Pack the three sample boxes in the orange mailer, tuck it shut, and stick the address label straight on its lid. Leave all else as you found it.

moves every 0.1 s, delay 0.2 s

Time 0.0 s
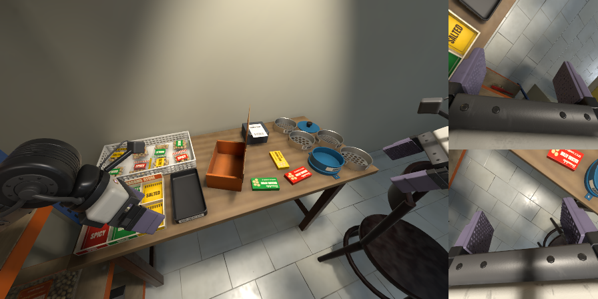C541 R595565310453583529549497587094e644522220 L458580292545588513572473436094e378573240 E482541

hold
L507493502500502500500
L519482505500505500500
L530471509500508500500
L537465511500510500500
L539462512500511500500
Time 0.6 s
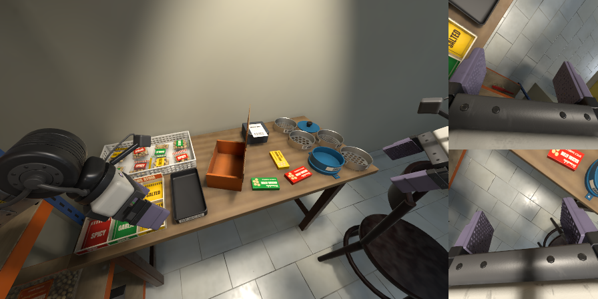C541 R595565310453583529549497587094e644522220 L463575293546588511569473433094e381571244 E482541

L540461511500511500500
L540461511500511500500
L540462511500511500500
L536465511501510500500
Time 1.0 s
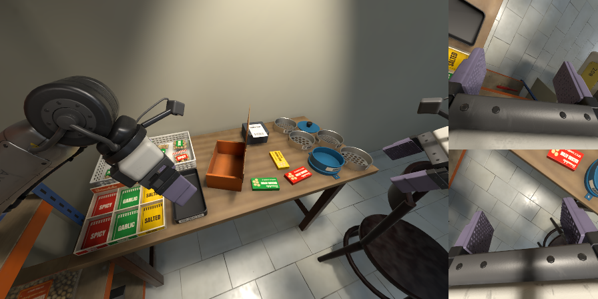C541 R595565310453583529549497587094e644522220 L479560298547588503557472423094e395561257 E482541

L530471509501508499500
L520480506500506499500
L509491502
hold
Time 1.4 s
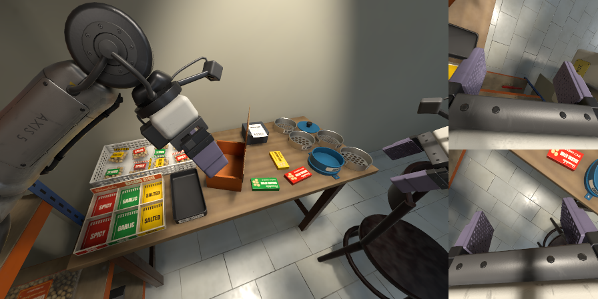C541 R595565310453583529549497587094e644522220 L493546302547588497546473416094e412550265 E482541

hold
hold
R500499500 L500499500
R500496500e500496500 L500496500e500494499
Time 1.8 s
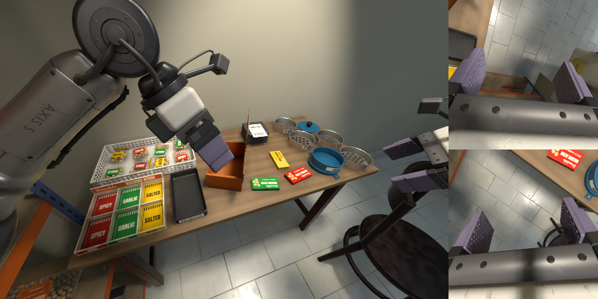C541 R595565310453583529549497587094e644522220 L494545302547588496545472415094e415549266 E482541

R500491500e500491500 L500491500e500489500
R500486500e500485500 L500486500e500485500
R500482500e500481500 L500483501e500482500
R500478500e500479500 L500479500e500479500
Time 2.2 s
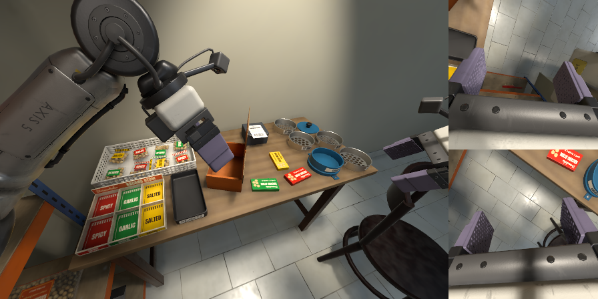C541 R595565310453583529549497587094e644522220 L494545302547588496545472415094e415549266 E482541

R500475500e500478500 L500475500e501476500
R500473500e499477500 L500472500e502474500
R500475500e500478500 L500475500e502476500
R500478500e500478500 L500479500e500478500
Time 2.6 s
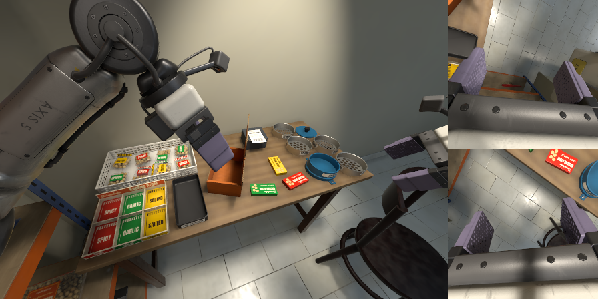C541 R595564310453583529549497587094e644523220 L494544302547588496545472415094e415549266 E482541

R500479500e500478500 L500480500e500479500
R500478500e500478500 L500478500e500478500
R500478501e500478500 L500478500e501478500
R500479501e500479500 L500479500e501479500
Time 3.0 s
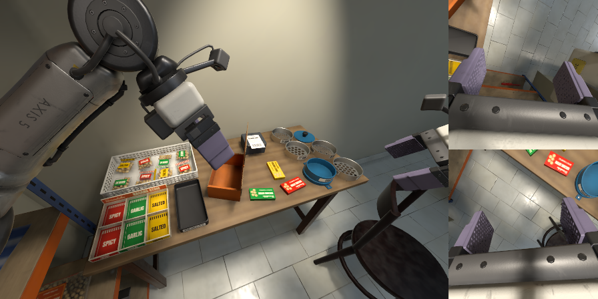C541 R595563310453583529549497587094e644522220 L494544302547588496545472415094e415549266 E482541

R500480500e500480500 L500480500e500480500
R500480500e501480500 L500480500e500480500
R500478500e500478500 L500478500e500478500
R500479500e500478500 L500479500e500478500
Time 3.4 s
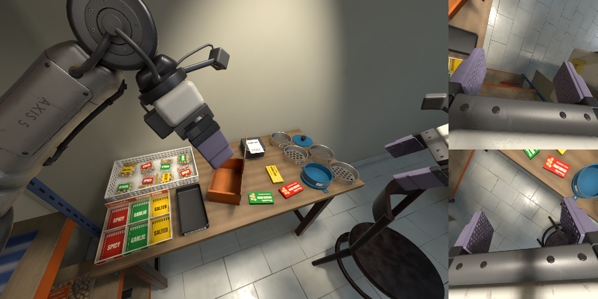C541 R595563310453583529549497587094e643522220 L494543302547588496545472415094e415548266 E482541

R500479500e500479500 L500479500e500479500
R500480500e500480500 L500480500e500480500
R500480500e500480500 L500480500e500480500
R500479500e500479500 L500479500e501479500
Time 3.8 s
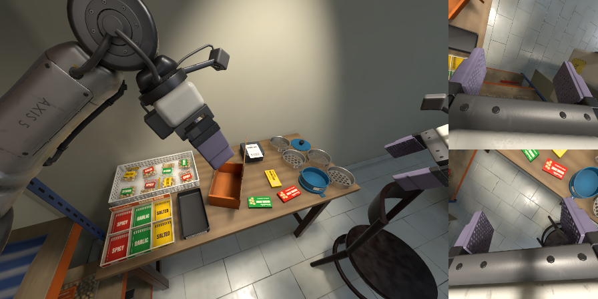C541 R595563310453583529549497587094e643522220 L494543302547588496545472415094e415548266 E482541

R500480500e500479500 L500479500e500479500
R500479500e500479500 L500479500e500479500
R500480500e500479500 L500481500e500480500
R500480500e500480500 L500480500e500480500
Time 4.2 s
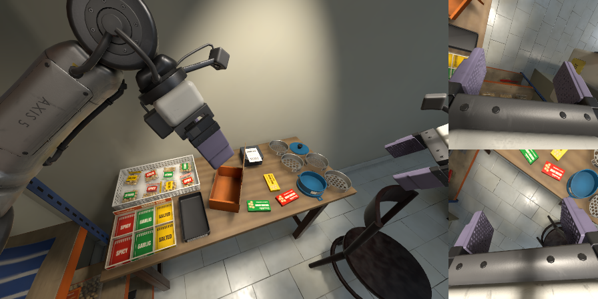C541 R595563310453583529549497587094e643522220 L494543302547588496545472415094e415548266 E482541

R500480500e500480500 L500480500e500480500
R500479500e500480500 L500479500e501479500
R500480500e500480500 L500480500e500480500
R500480500e500480500 L500480500e500480500
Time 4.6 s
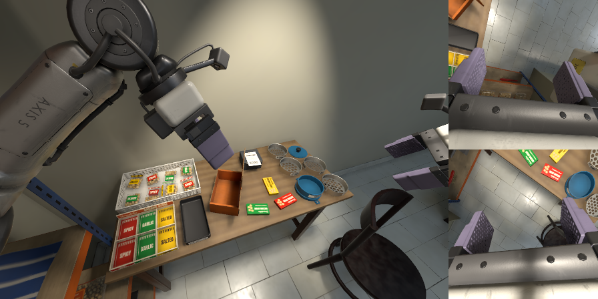C541 R595563310453583529549497587094e643522220 L494543302547588496545472415094e415548266 E482541

R500480500e501480500 L500480500e500480500
R500480500e501479500 L500480500e500480500
R500482500e501479500 L500482500e499481500
R500486500e501480500 L500486500e498483500
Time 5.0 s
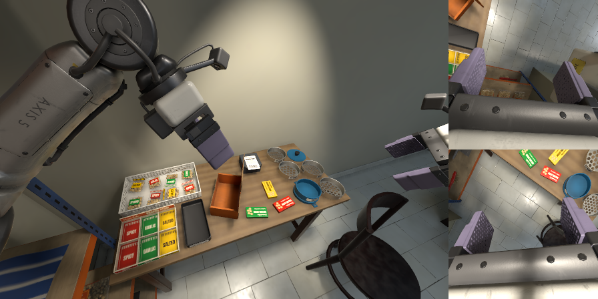C541 R595563310453583529549497587094e643522220 L494543302547588496545472415094e415548266 E482541

R500490500e501486500 L500491500e499488500
L500495500e501494501
hold
hold
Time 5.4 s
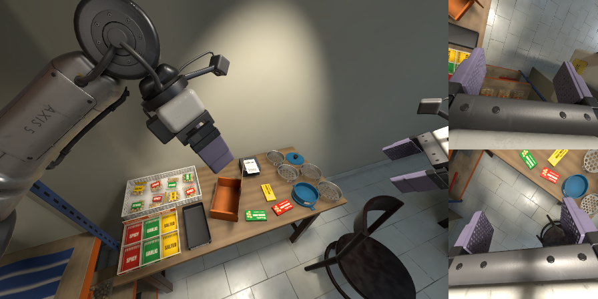C541 R595565310453583529549497587094e644522220 L494546302547588496545472415094e415549266 E482541

hold
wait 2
B503500497
B512500491
B524500481
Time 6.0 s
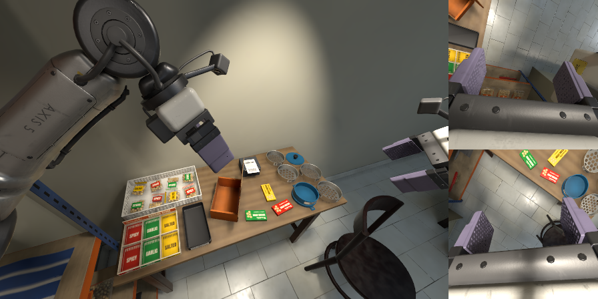C541 R595565310453583529549497587094e644522220 L494545302547588496545472415094e415549266 E482541

B536501472
B547502463
B555503457
B562504452
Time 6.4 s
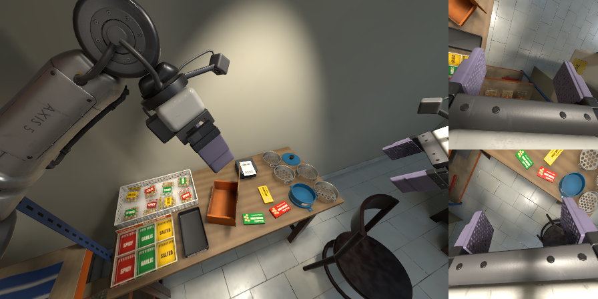C541 R595565310453583529549497587094e644522220 L494545302547588496545472415094e415549266 E482541

B567507448
B568510446
B567513446
B564515449
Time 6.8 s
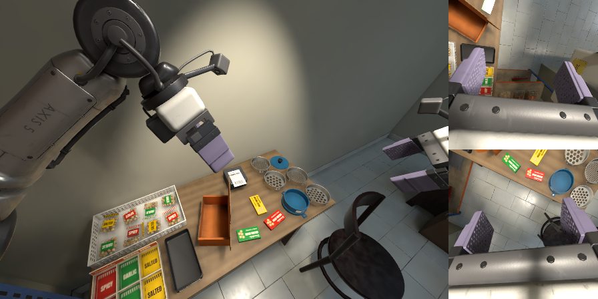C541 R595565310453583529549497587094e644522220 L494545302547588496545472415094e415549266 E482541

B557516454
B549515460
B540513466
B529511475
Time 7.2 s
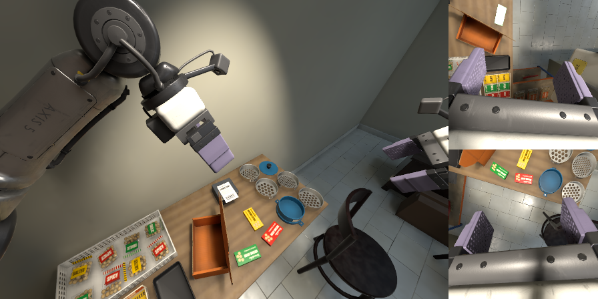C541 R595565311453583529549497587094e644522220 L494545303547588496545472415094e415549266 E482541

B518508484
hold
hold
hold
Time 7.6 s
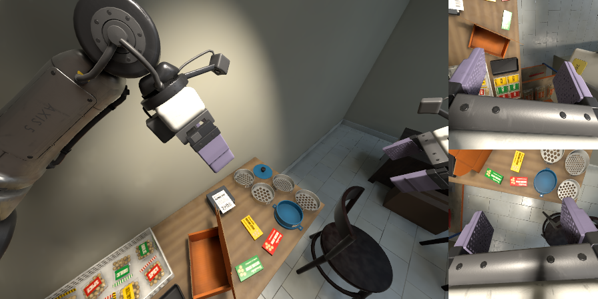C541 R595565311453583529549497587094e644522220 L494545302547588496545472415094e415549266 E482541

hold
hold
hold
hold
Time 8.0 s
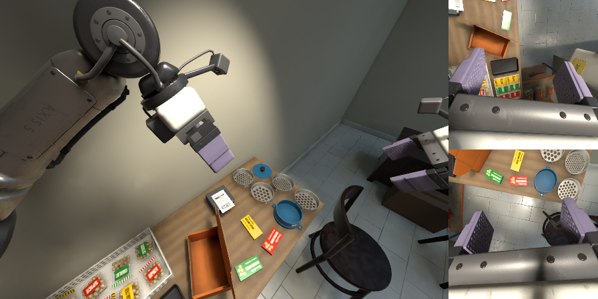C541 R595565310453583529549497587094e644522220 L494545302547588496545472415094e415549266 E482541

E505511
E517536
E532568
E544591
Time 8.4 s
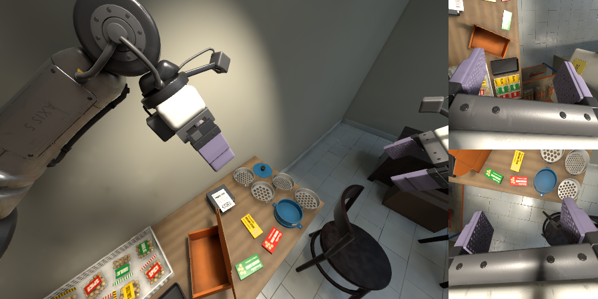C542 R596565310453583529549497587094e644521219 L495545303547588496544472415094e415548267 E483542

E546595
E536575
hold
hold
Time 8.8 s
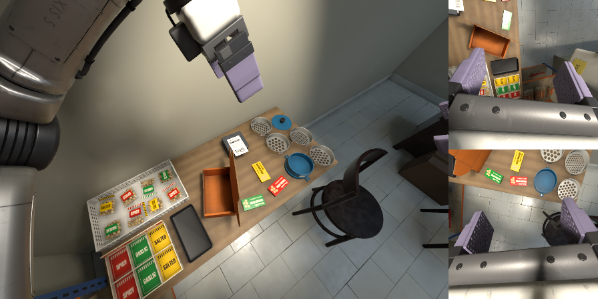C562 R608559299458583537563497578094e640515201 L507539308546588488530472409094e423542286 E492562

hold
hold
hold
hold
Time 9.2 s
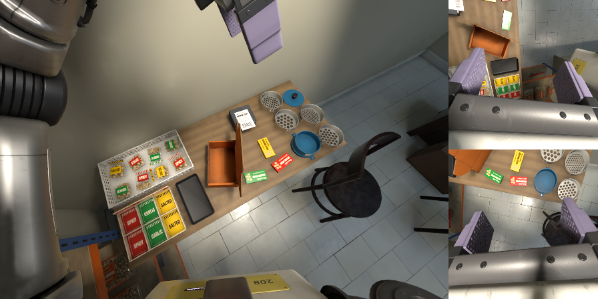C569 R611557295460583539567497574094e638514196 L510537310545588486525472407094e425541292 E495569

hold
L498516496501501500460
L496532492502502501460
L493546489502502501460
L492551488503503501500
L492555487503503502500
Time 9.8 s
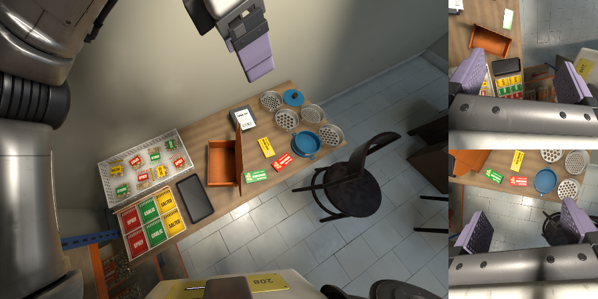C569 R611557295460583539567497574094e638514196 L509546308544589487524474406094e422545292 E495569

L493555487503503502460
L493554487503503502464
L492555487503503501500
L492554486503503501500
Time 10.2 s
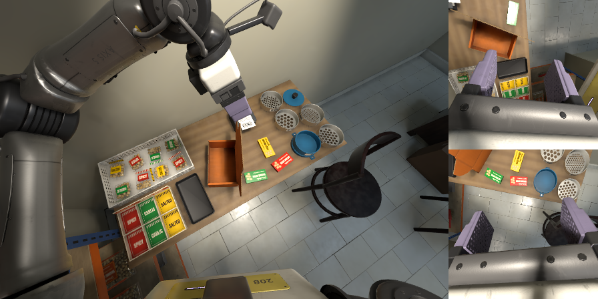C569 R611557295460583539567497574094e638514196 L506568302542590489520479404062e415558292 E495569

L492554487503503501500
L492554487503503502500
L492555487503503502500
L493554487504503502500
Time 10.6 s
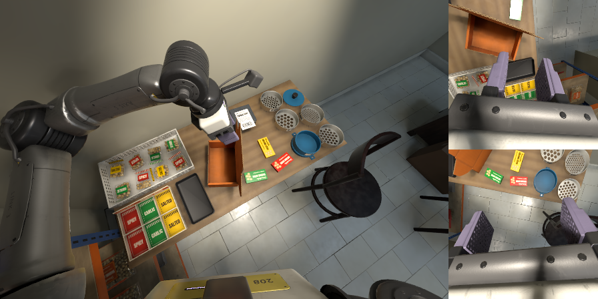C569 R611557295460583539567497574094e638514196 L503591297540591491517484403039e408571289 E495569

L493554487503503501500
L492553487503503501500
L492553487503503501500
L493552488504503501500
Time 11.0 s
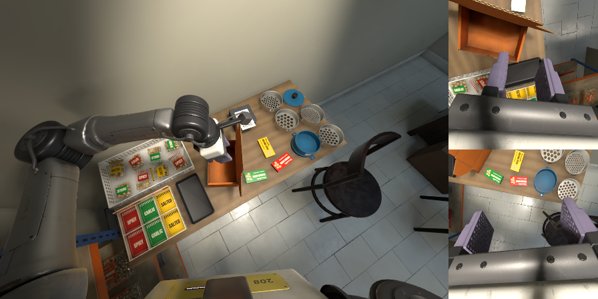C569 R611557295460583539567497574094e638514196 L500613292538592494513488401039e403584285 E495569

L493553487504503501500
L492553487503503501500e492525485
L492553487503503502500e493524485
L492553488503503502500e495525484
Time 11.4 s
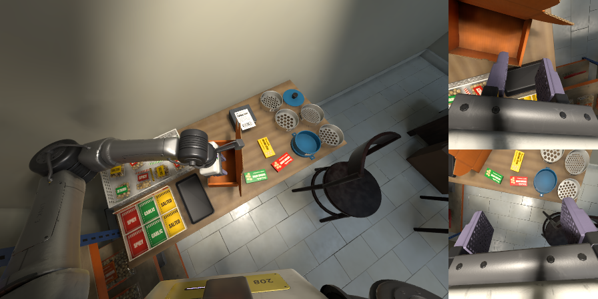C569 R611557295460583539567497574094e638514196 L497635286537593497509494401039e399596279 E495569

L493552488503503501500e495525483
L494546489503503501500e496522485
L495537491503502501500e498517488
L497521495
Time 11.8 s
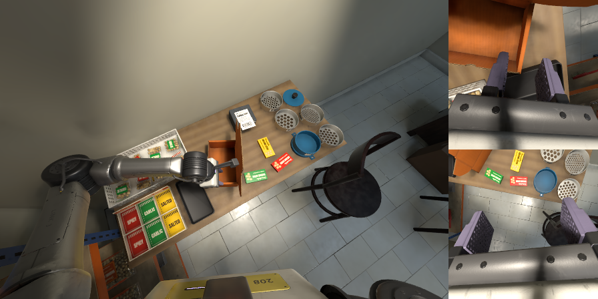C569 R611557295460583539567497574094e638514196 L494657281535594499504498400039e397606273 E495569

hold
hold
hold
hold
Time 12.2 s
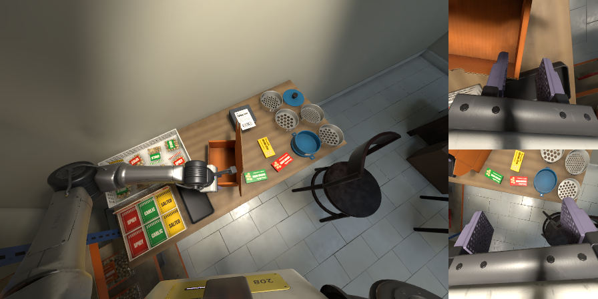C569 R611557295460583539567497574094e638514196 L493665279534594501503500400039e397611269 E495569

hold
L498516500
L495531500500499500500
L495539499
L496536500
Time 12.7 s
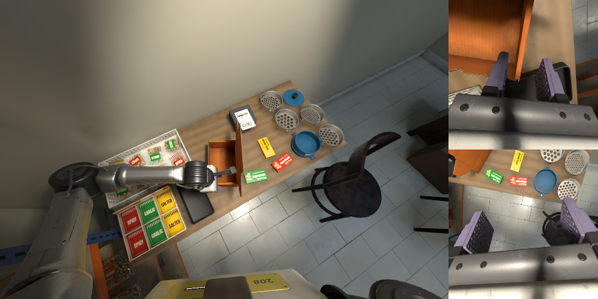C569 R611557295460583539567497574094e638514196 L492668279534594501503500400039e397612269 E495569

L497531501
L498525500
L500515500
hold
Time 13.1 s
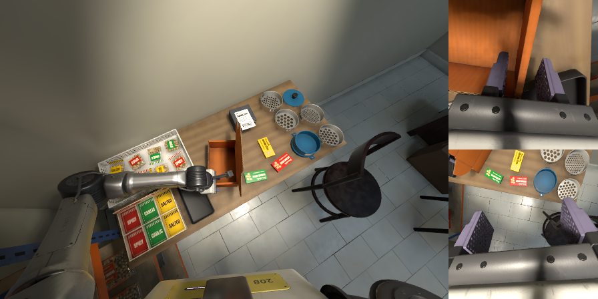C569 R611557295460583539567497574094e638514196 L491682279534594501504500400039e397618264 E495569

hold
L500499500500499500497
hold
hold
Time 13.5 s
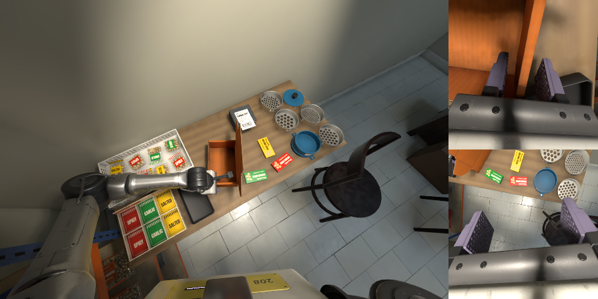C569 R611557295460583539567497574094e638514196 L491685279534594501504500400039e398620263 E495569

hold
L499500500500501500497
hold
L500500500500500500497
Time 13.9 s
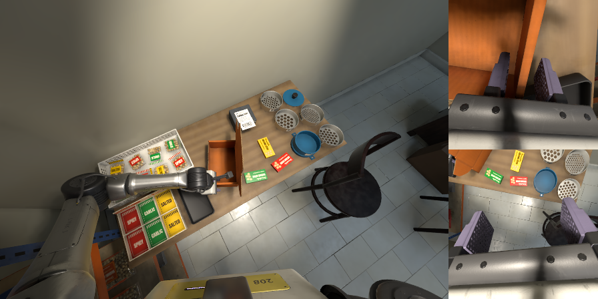C569 R611557295460583539567497574094e638514196 L491685279534594501504500400033e398620263 E495569

hold
L501500500500500500497
hold
L500500500500500500497
